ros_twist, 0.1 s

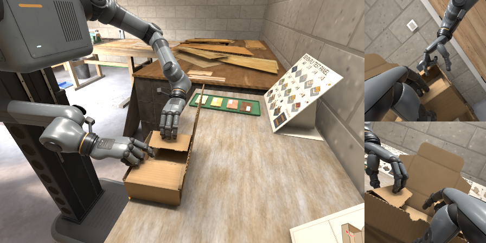R 400 -112 63, 42 31 -85, 89 3 45, 44, tips 17 5 124, 27 87 125, 6 44 75, -13 40 66. L 445 27 73, 4 -41 -91, -9 91 -41, 40, tips 17 -18 124, 26 -75 125, 6 -75 125, -15 -75 121. Base. Camera 633 -460 454, -22 82 -53, 96 26 0

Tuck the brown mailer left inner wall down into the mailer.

right_twist: {linear: {x: 0.000, y: 0.000, z: 0.000}, angular: {x: 0.00, y: 0.00, z: 0.00}}
right_gripper: {position: 0.044}
right_thumb: {thumb_x: 0.000, thumb_y: 0.000, thumb_z: 0.000}
right_index: {index_x: 0.000, index_y: 0.000, index_z: 0.000}
right_middle: {middle_x: 0.000, middle_y: 0.000, middle_z: 0.000}
right_ring: {ring_x: 0.000, ring_y: 0.000, ring_z: 0.000}
left_twist: {linear: {x: 0.000, y: 0.000, z: 0.000}, angular: {x: 0.00, y: 0.00, z: 0.00}}
left_gripper: {position: 0.039}
left_thumb: {thumb_x: 0.000, thumb_y: 0.000, thumb_z: 0.000}
left_index: {index_x: 0.000, index_y: 0.000, index_z: 0.000}
left_middle: {middle_x: 0.000, middle_y: 0.000, middle_z: 0.000}
left_ring: {ring_x: 0.000, ring_y: 0.000, ring_z: 0.000}
cmd_vel: {linear: {x: 0.000, y: 0.000}, angular: {z: 0.00}}
